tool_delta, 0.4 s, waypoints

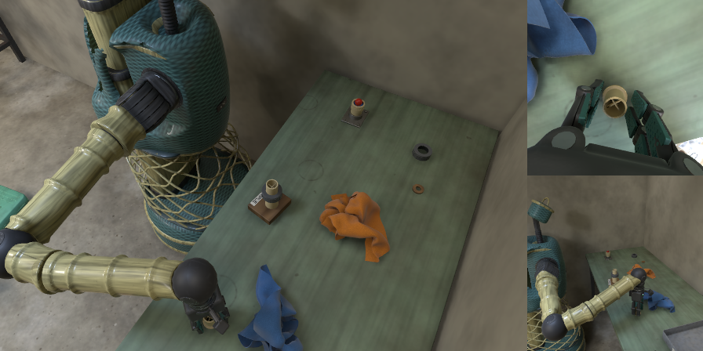R -137 969 285, 1 100 0, -93 1 -36, 48. Base. Camera 1003, -1 81 59, 100 1 0

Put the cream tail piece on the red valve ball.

R499497499500500500500 B500500500
